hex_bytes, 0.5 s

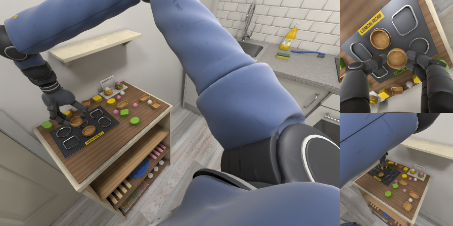R -454 488 439, 0 100 2, -98 1 -19, 47, tips 0 -35 176, 15 34 178, -15 35 178. Base. Camera 564, 0 71 70, 100 0 0

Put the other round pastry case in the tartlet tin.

903B048A57F07F5699CA5800800800800800800800800800800800800
